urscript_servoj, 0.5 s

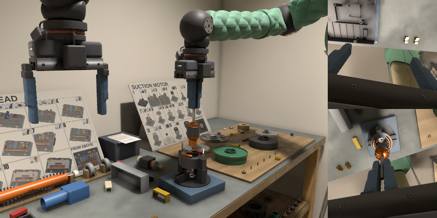R joints 75 28 -98 123 70 -85 96, 529 32 1073, 0 0 -100, 1 -100 0, 7. L joints 50 85 -72 138 71 -78 55, 457 407 1107, 0 0 -100, 0 -100 0, 110. Torso joints 930. Base. Camera -29 580 1204, 77 -61 -18, -62 -79 1
servoj([1.3038, 0.4969, -1.7161, 2.1515, 1.2189, -1.4758, 1.6796]) # right
rq_move(238) # right
servoj([0.8701, 1.4888, -1.2620, 2.4161, 1.2314, -1.3559, 0.9560]) # left
rq_move(0) # left
set_torso([0.930])
set_base([0.000, 0.000, 0.0000])

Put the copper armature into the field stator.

servoj([1.2811, 0.4933, -1.7356, 2.1337, 1.1869, -1.4577, 1.6743]) # right
rq_move(255) # right
